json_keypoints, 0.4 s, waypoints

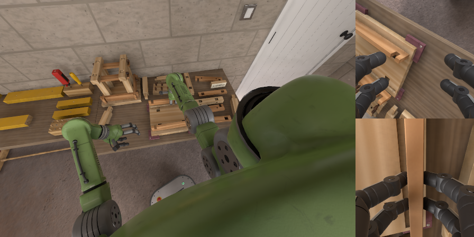R 622 -307 84, 24 -5 -97, 90 -36 24, 9, tips 19 -11 146, 18 14 145, -18 14 145, -18 -12 144. L 443 39 199, 0 -50 -87, -1 87 -50, 69, tips 18 43 146, 18 -42 146, -18 -42 146, -18 43 146. Base. Head -31 59. Camera 91 -35 831, 44 -26 -86, -51 -86 0
{"right": {"points": [593.2, -301.3, 200.1, 608.6, -301.6, 80.2, 635.1, -312.1, 87.2], "thumb": [18.6, -11.3, 145.7], "index": [18.4, 13.9, 145.2], "middle": [-18.4, 13.9, 144.8], "ring": [-18.4, -11.6, 144.2]}, "left": {"points": [443.1, 99.1, 303.0, 442.7, 77.7, 176.7, 443.5, 0.3, 221.5], "thumb": [18.5, 43.0, 146.2], "index": [18.4, -42.5, 146.3], "middle": [-18.4, -42.4, 146.5], "ring": [-18.4, 42.6, 146.3]}, "base": [0.0, 0.0, 0.000], "head": [-0.537, 1.037]}

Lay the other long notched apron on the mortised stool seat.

{"right": {"points": [589.4, -299.7, 192.9, 609.5, -301.5, 74.2, 627.5, -308.6, 79.0], "thumb": [18.5, 13.8, 130.7], "index": [18.4, -21.7, 123.7], "middle": [-18.4, -20.0, 124.2], "ring": [-18.4, 20.3, 124.4]}, "left": {"points": [443.2, 98.7, 302.7, 442.8, 77.5, 176.3, 443.6, -0.2, 221.3], "thumb": [18.5, 42.6, 146.2], "index": [18.4, -42.8, 146.3], "middle": [-18.4, -42.8, 146.5], "ring": [-18.4, 42.5, 146.3]}}
